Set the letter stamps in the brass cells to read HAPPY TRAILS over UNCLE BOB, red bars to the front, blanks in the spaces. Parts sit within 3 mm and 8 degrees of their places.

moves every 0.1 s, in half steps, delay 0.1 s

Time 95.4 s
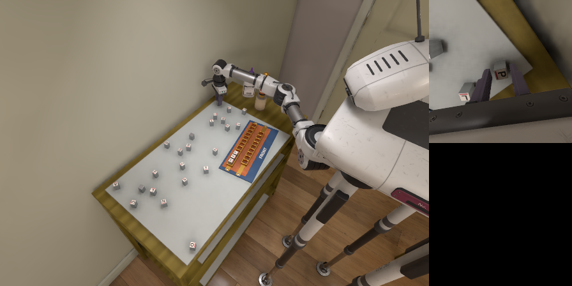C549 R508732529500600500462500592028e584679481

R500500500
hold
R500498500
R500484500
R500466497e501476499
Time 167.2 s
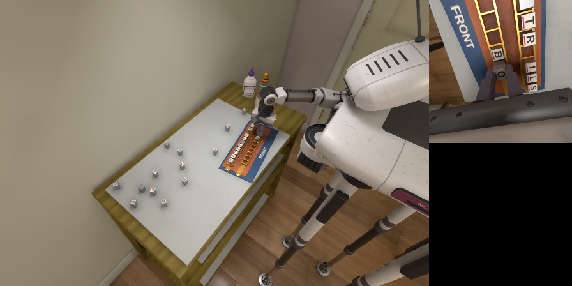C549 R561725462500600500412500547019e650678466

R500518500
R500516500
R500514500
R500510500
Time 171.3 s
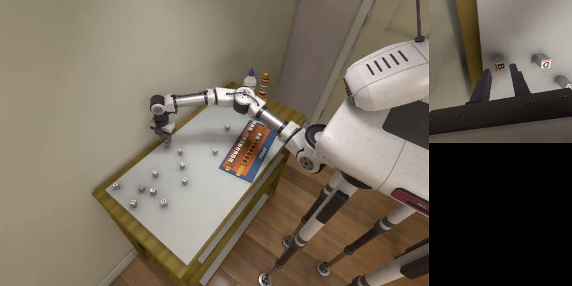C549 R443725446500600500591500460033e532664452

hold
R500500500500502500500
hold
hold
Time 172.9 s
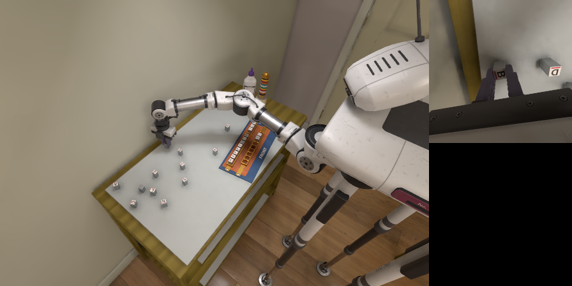C549 R442732447500600500591500459020e532668453

R500484500
R501466501500498500500
R514448502500490500500e517466508
R531438504500478500500e531458520
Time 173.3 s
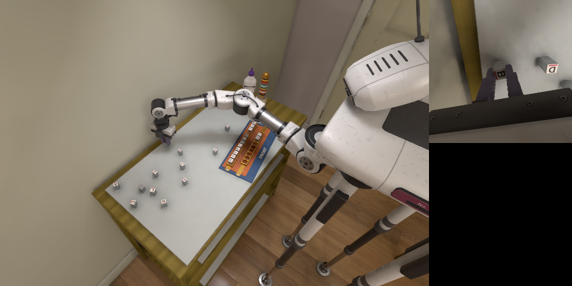C549 R443727447500600500592500460019e533664453

R554450512500462500500e551464539
R574470514499446499500e569474552
R593484517499432499500e583480560
R607490519499422499500e598486562
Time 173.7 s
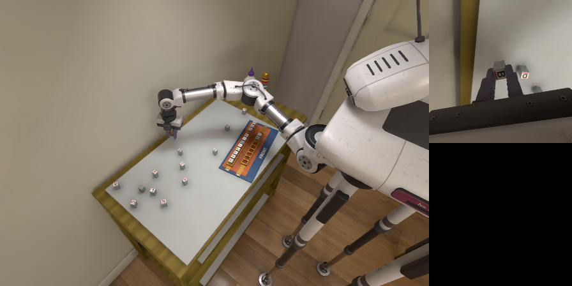C549 R456718449500600500600500492019e548657464

R614496520499418499500e606494559
R614498520500416497500e606500550
R614500520500416497500e604506543
R614502520500418497500e609508538
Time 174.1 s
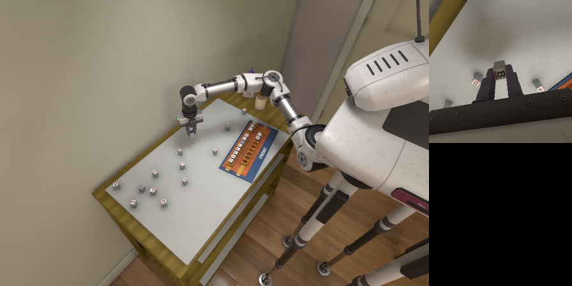C549 R477717453499600500590500544019e565656473

R614502520499418499500e613510530
R614500520499416499500e613512522
R614500520500416497500
R614500520501416499500
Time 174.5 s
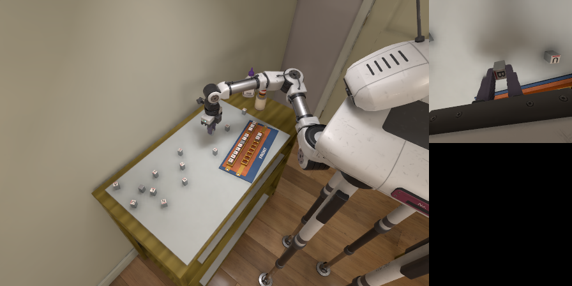C549 R505717457500600500540500592019e595659480

R613500522500418500500e615524499
R613500522499418499500e619528492
R614500520499416499500e617530482
R614502520501416499500
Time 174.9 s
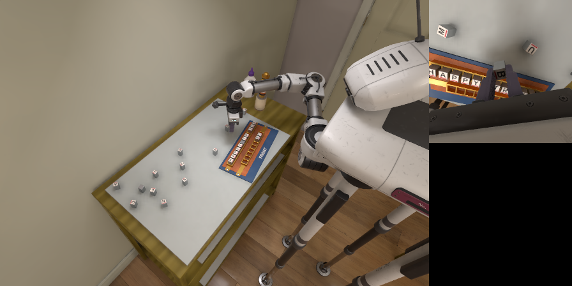C549 R529717462500600500480500598019e621665478

R613504522501416499500
R610506522499420499500
R597510518499430499500e596540455
R577514514500442500500e579526455
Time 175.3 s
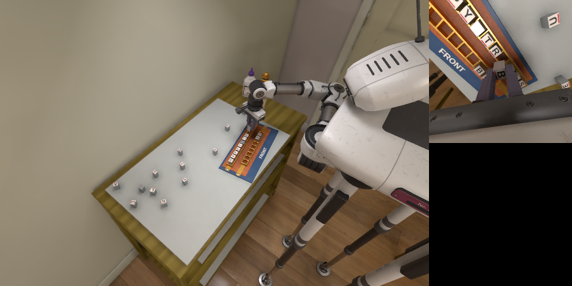C549 R553718466500600500428500569019e644675469

R553516510501460499500e554502465
R533514506501476499500e531482475
R516508504e516480485
hold
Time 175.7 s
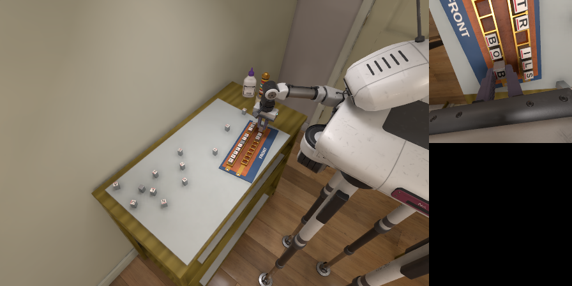C549 R563721467500600500412500548019e652674464

hold
hold
R499510499500498500500
R499520499
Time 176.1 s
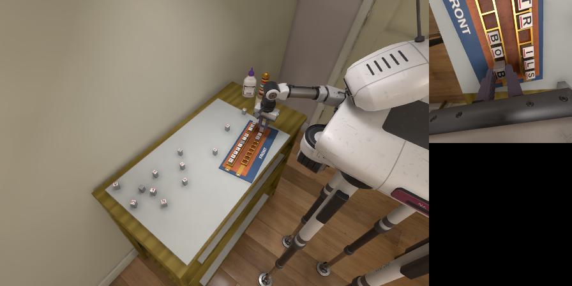C549 R564722467500600500412500547019e653674463

R500522500
R499520501
R500518500
R500516500
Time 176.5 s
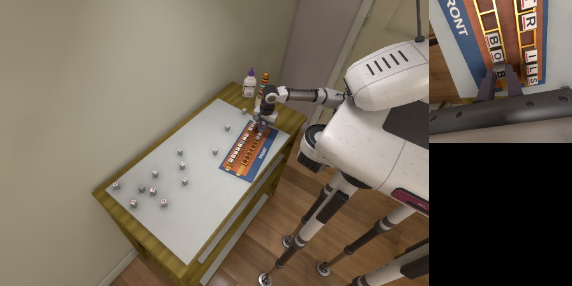C549 R564726467500600500412500547019e653676463

R500516500
R500514500
R500512500
R500508500500500500514
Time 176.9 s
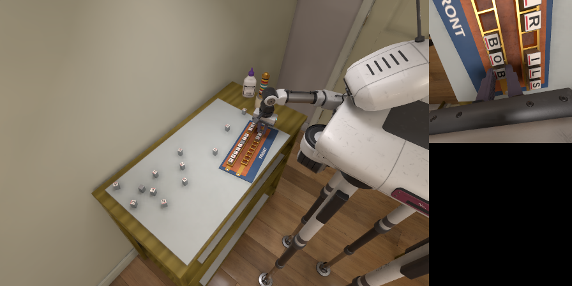C549 R564729467500600500412500547019e653678463

R500504500
hold
hold
hold
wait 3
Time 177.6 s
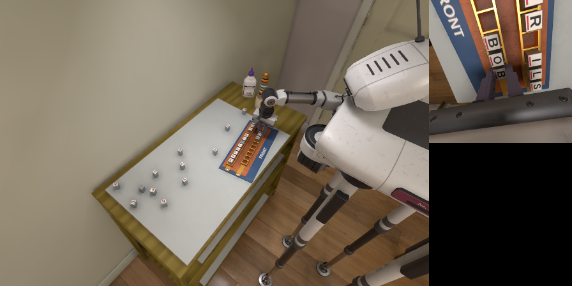C549 R564730467500600500412500547027e653678463

hold
hold
R500498500
R500484500
R500470500e497480500
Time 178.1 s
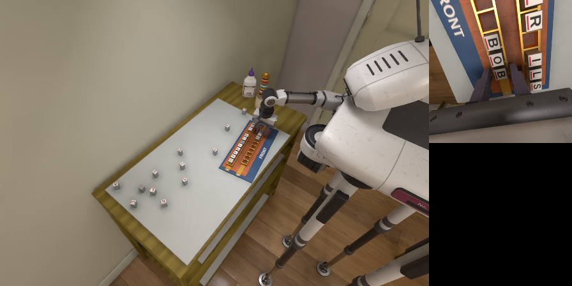C549 R564729467500600500412500547033e653678463

R500460500e497476500
R500458500e501476499
R500466500
R500478500
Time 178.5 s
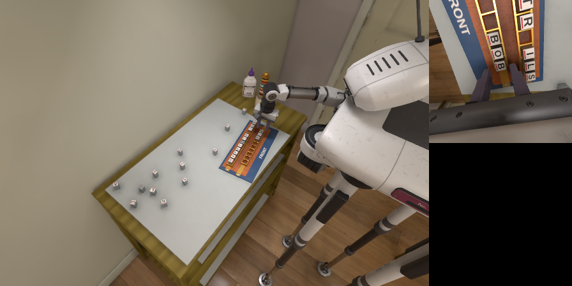C549 R564721467500600501412500547033e653673463

R500490500
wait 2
R500500500
B500503500
B500508500
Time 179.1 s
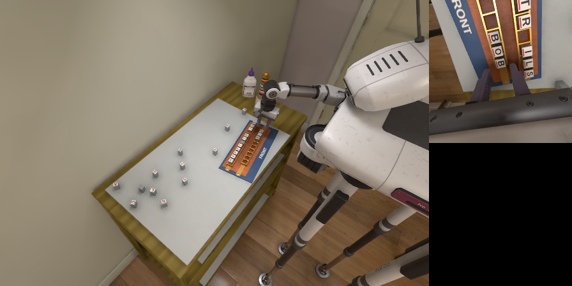C549 R564719467500600500412500547033e652672463

B499514500
B499520500
B500525500
B500529500
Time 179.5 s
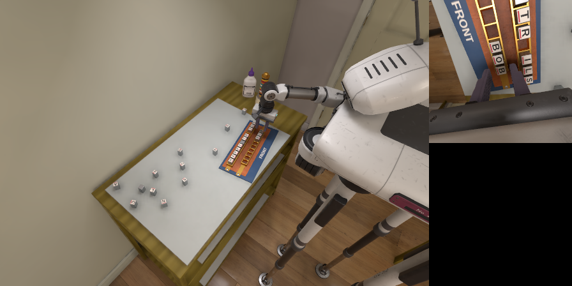C549 R560719462500600500412500547033e647672457

B500533501
B499537501
B499539500
B499541500
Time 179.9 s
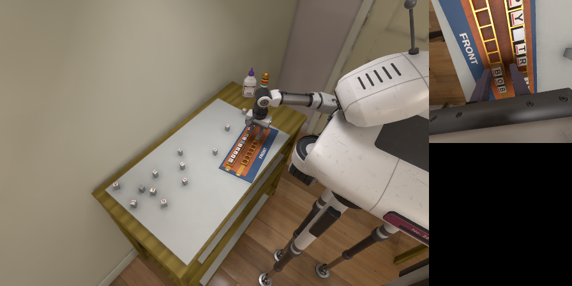C549 R552719452500600500412500547033e640672448

B500542501
B500542501
B500541500
B499539500
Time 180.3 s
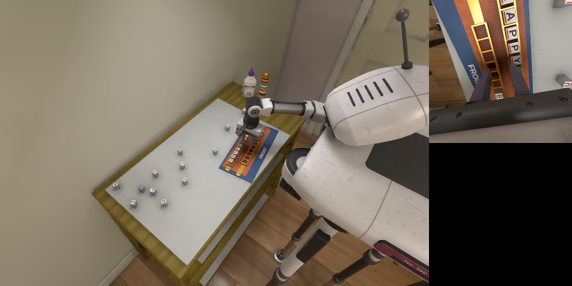C549 R539719435500600500411500547033e626672430

B499536500
B500533500
B500530500
B500526501
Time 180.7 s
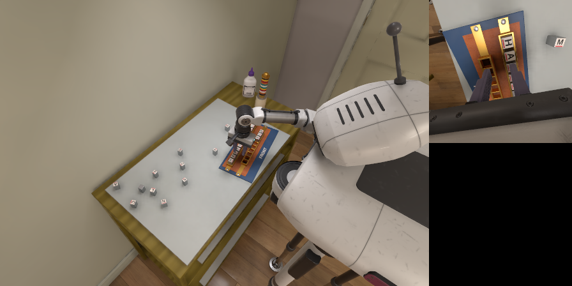C549 R530719423500600500411500547033e617672418

B500521501
B500515500
B499509500
hold
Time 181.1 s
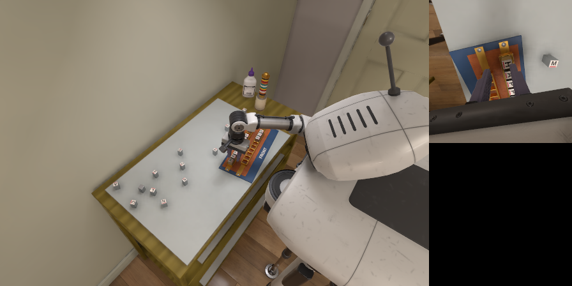C549 R524719416500600501411500546033e613672412

hold
hold
hold
hold
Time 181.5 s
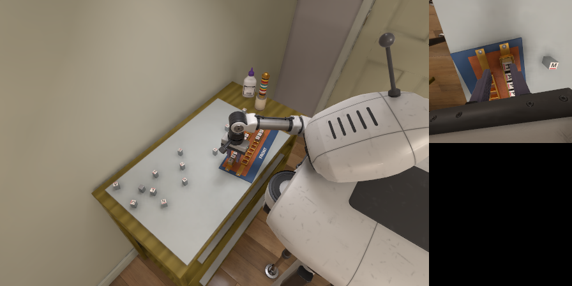C549 R524719416500600500411500546033e613672412

hold
hold
R484500496500502500500
R467500492500506500500
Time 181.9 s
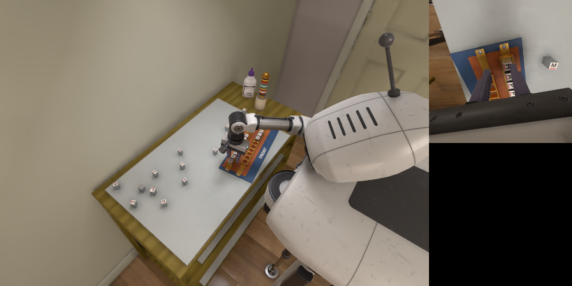C549 R524719416500600500412500547033e613672412

R443502486500508500500
R421502482500512500500
R400502476500516500500e397476550
R387502473500518500500e380476548
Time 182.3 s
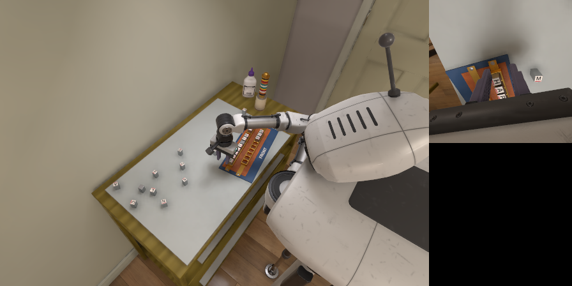C549 R507720412501600500416500555033e595669422

R380500471500518500500e373480541
R380500471499518501500e368484529
R381502473500518503500e373486517
R381502473501518501500e376490508
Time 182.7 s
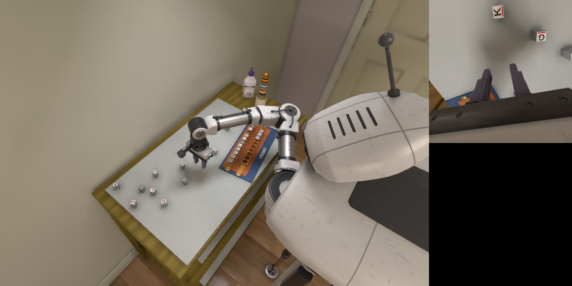C549 R484720407501600500423501564033e574666428

R381500473501518501500e378492500
R380502471499518501500e376496490
R381502473499518501500e379500481
R380502474501518501500e381502473
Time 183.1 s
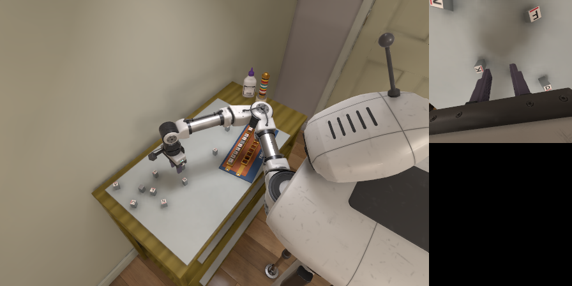C549 R455720400501600499434501575033e540664427

R380500474501520501500e384502464
R381500473500520503500e390500457
R381502473500518503500
R380502474501518501500
